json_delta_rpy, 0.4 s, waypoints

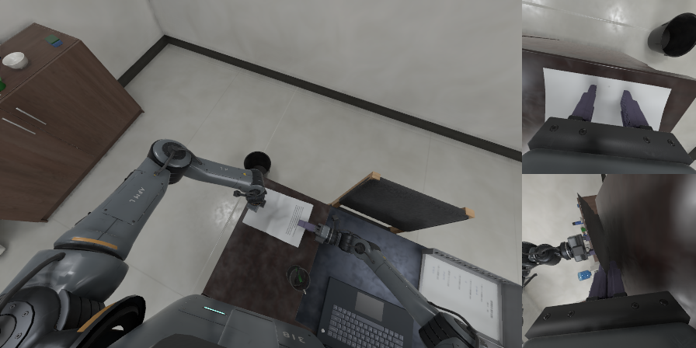R 339 -146 811, 17 95 -27, -4 -27 -96, 6. L 379 83 773, 0 0 -100, 98 -18 0, 45. Base. Head 15 69. Camera 214 15 1656, 35 9 -93, 26 -97 0

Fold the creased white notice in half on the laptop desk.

{"right": {"position": {"x": 0.0, "y": -0.5, "z": -0.1}, "rotation": {"roll": -0.1, "pitch": 0.0, "yaw": -0.2}, "grip": 0.00}, "left": {"position": {"x": 0.2, "y": 2.4, "z": 23.8}, "rotation": {"roll": 0.2, "pitch": -0.1, "yaw": 0.3}, "grip": 0.91}, "head": {"pan": 0.1, "tilt": 0.0}}
